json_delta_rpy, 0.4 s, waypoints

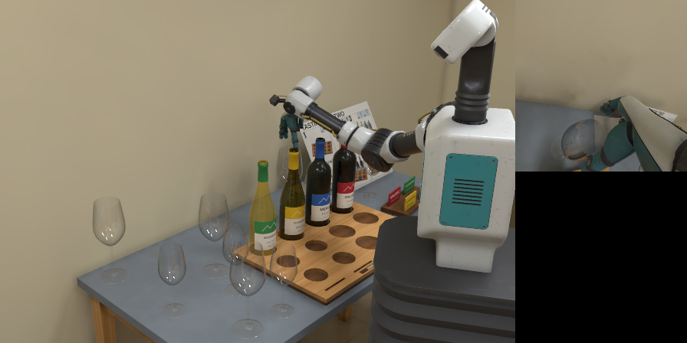R 491 -664 270, 0 0 -100, 54 -84 0, 96, tips 15 -9 124, 24 103 125, 7 103 126, -10 40 66, -22 39 60. Base. Camera 105 1264 989, 23 -89 -39, -97 -25 0

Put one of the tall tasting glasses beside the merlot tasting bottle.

{"arm": {"position": {"x": -2.1, "y": -0.4, "z": -44.8}, "thumb": {"thumb_x": 0.2, "thumb_y": 0.1, "thumb_z": 0.3}, "index": {"index_x": 0.1, "index_y": 0.6, "index_z": 0.1}, "middle": {"middle_x": 0.0, "middle_y": -0.2, "middle_z": 0.0}, "ring": {"ring_x": 0.0, "ring_y": 0.0, "ring_z": 0.1}, "little": {"little_x": 0.3, "little_y": 0.0, "little_z": 0.1}}, "base": {"forward": -0.2, "left": 0.0, "turn_left": 0.0}}
